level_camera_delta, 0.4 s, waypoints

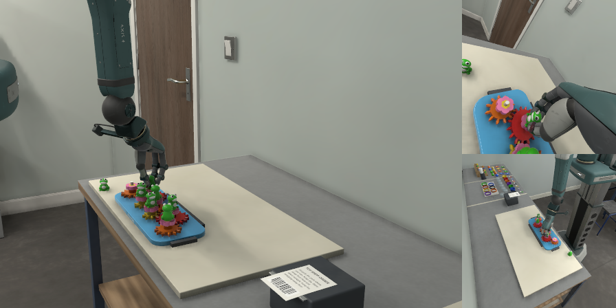R -207 420 1249, 0 100 0, 56 0 83, 14, tips 15 31 124, 23 61 125, 6 59 125. Base. Camera 503, 0 27 96, 100 0 0

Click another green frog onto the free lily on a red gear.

R500499500500500500499t500499500i500501500m500501500 B500500500
